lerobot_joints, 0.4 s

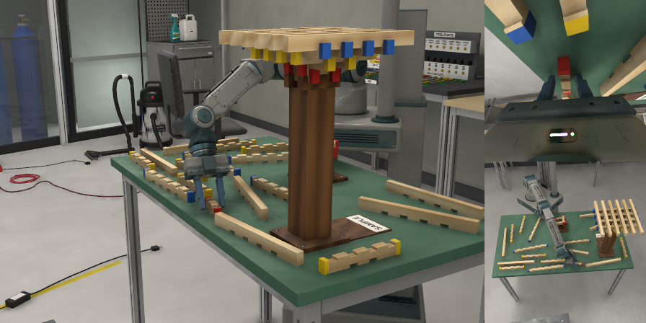R joints -61 79 3 38 31 52 102, 336 722 802, -27 43 -86, -85 -53 0, 40. Torso joints 529. Base. Camera -80 2083 1293, 23 -94 -26, -97 -24 -1
{"j1.pos": -60.9, "j2.pos": 78.6, "j3.pos": 2.6, "j4.pos": 37.9, "j5.pos": 31.0, "j6.pos": 51.9, "j7.pos": 102.3, "grip.pos": 37, "t1.pos": 528.8, "forward.pos": 0.0, "left.pos": 0.0, "turn_left.pos": 0.0}

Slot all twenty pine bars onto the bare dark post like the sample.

{"j1.pos": -60.9, "j2.pos": 78.8, "j3.pos": 2.6, "j4.pos": 37.7, "j5.pos": 31.0, "j6.pos": 52.0, "j7.pos": 102.3, "grip.pos": 0, "t1.pos": 528.8, "forward.pos": 0.0, "left.pos": 0.0, "turn_left.pos": 0.0}
